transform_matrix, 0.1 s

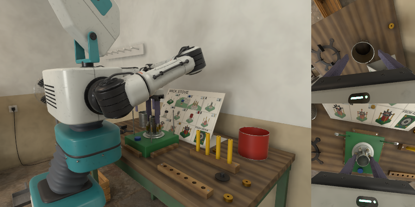R 394 28 137, 0 0 -100, 0 -100 0, 54. L 568 335 126, 0 0 -100, 97 -26 0, 118. Base. Camera -178 -694 398, 62 76 -18, 77 -64 -3
right matrix: 1.000 -0.001 0.001 0.394 -0.001 -1.000 -0.004 0.028 0.001 0.004 -1.000 0.137; gripper: 0.054
left matrix: 0.261 0.965 0.003 0.568 0.965 -0.261 0.002 0.335 0.003 0.002 -1.000 0.126; gripper: 0.118
base: 0.000 0.000 0.000

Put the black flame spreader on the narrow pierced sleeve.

right matrix: 1.000 -0.002 0.000 0.395 -0.002 -1.000 -0.002 0.029 0.000 0.002 -1.000 0.139
left matrix: 0.261 0.965 0.003 0.568 0.965 -0.261 0.002 0.335 0.003 0.003 -1.000 0.126
